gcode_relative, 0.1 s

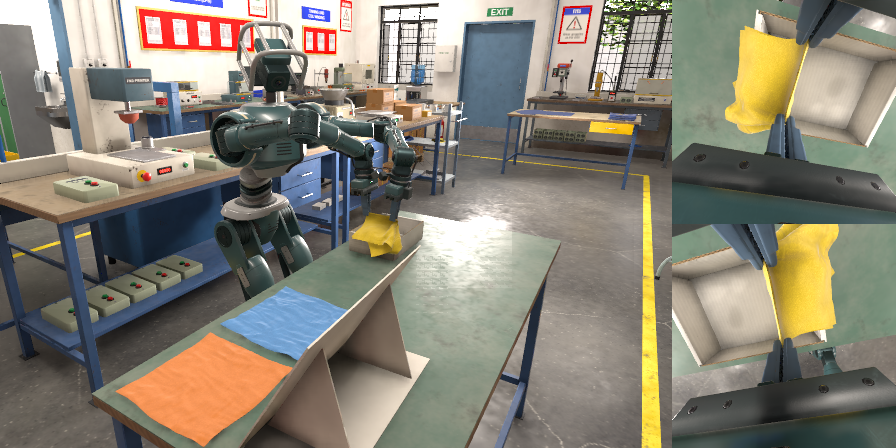R 414 28 128, 10 0 -99, -1 -100 0, 2. L 519 25 129, -11 0 -99, 1 100 0, 2. Base. Camera 1122 -1320 621, -50 80 -33, 85 53 1

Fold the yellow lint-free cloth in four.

T1 G91 G1 X1.0 Y-3.4 Z12.0 A0.0 B0.0 C0.0 S2.9
T2 G91 G1 X0.8 Y-3.4 Z11.9 A0.0 B0.0 C0.0 S3.2
